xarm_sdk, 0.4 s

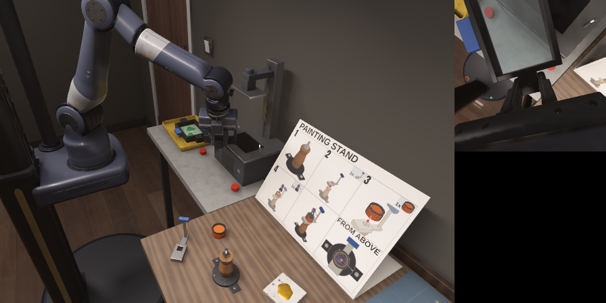R 429 -274 194, 15 22 -96, 84 -55 0, 28. Base. Camera 41 -1019 699, 41 73 -54, 88 -48 2
arm.set_servo_cartesian([428.5, -273.6, 194.0, 179.7, -15.4, 57.0])
arm.set_gripper_position(215)
base.move(0.0, 0.0, 0.0)

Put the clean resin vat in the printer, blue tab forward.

arm.set_servo_cartesian([522.6, -293.0, 190.8, 180.0, -15.7, 83.4])
arm.set_gripper_position(140)
base.move(0.0, -0.1, 0.0)
